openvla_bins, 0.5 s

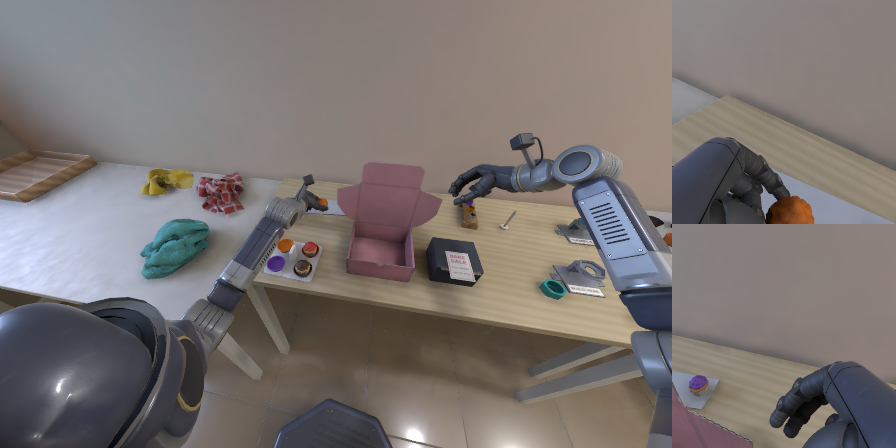R 321 -75 594, -56 52 64, 18 -69 70, 26, tips 15 26 124, 23 67 125, 6 67 125, -10 40 66, -21 39 59. L -51 -71 790, 66 18 73, 51 60 -61, 22, tips 15 -21 124, 15 -72 125, 6 -44 65, -10 -41 59, -22 -41 53. Base. Camera 578, 0 -71 -70

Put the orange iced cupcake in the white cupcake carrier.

128 128 128 128 128 128 69 128 128 128 128 128 128 128 128 128 128 128 128 128 128 128 70 177 76 127 125 126 18 128 128 128 128 128 128 128 128 128 128 128 128 128 128 128 128 128 128
